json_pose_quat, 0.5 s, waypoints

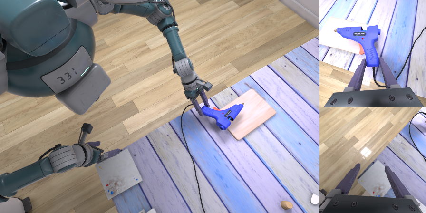R 209 -69 129, -7 43 -90, 94 32 8, 75. L 387 317 73, 55 0 -83, 7 -100 4, 40. Camera 503 -77 865, -31 32 -90, 76 65 -3
{"right": {"position": [0.209, -0.069, 0.129], "rotation": [0.156, -0.559, -0.799, -0.160], "gripper": 0.075}, "left": {"position": [0.387, 0.317, 0.073], "rotation": [0.009, 0.957, 0.037, 0.289], "gripper": 0.040}}

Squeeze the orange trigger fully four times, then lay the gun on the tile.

{"right": {"position": [0.209, -0.053, 0.123], "rotation": [0.157, -0.560, -0.798, -0.159]}, "left": {"position": [0.328, 0.223, 0.075], "rotation": [0.060, 0.934, -0.209, 0.284], "gripper": 0.030}}
